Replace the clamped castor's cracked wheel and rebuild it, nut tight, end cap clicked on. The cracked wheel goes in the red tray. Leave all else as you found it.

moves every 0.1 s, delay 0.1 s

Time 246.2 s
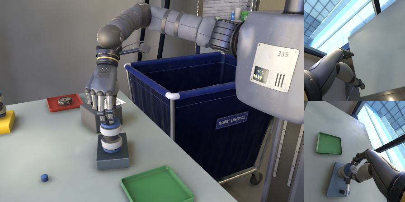C523 R469577416500600501494501400028t515525625i524568626m506568625r490540566l478539559e488520517 L554557306500600500585500552096t515512623i521394624m504394625r487393622l472396602e635560309

R500500500500451500500
R501500499500448500500
R500500499499446500500
R500500499500445500500
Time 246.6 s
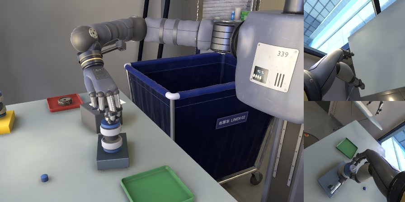C523 R469578417500600500561500420027t515525624i524568626m506568625r490540566l478539559e483531508 L554557306500600500585500552096t515512623i521394624m504394625r487393622l472396602e635560309

R500500500500446500500e491499449
R500500500500463500500
R500499500501485501500
R500499500501497501500
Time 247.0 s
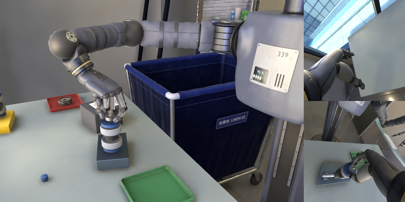C523 R469578416501600500596499471028t515525624i524568626m506568625r490540566l478539559e480533489 L554557306500600500585500552096t515512623i521394624m504394625r487393622l472396602e635560309

hold
Rt499501501
R500500500t500502501i500497500m500498500
Rt500505500i500494500m500495500
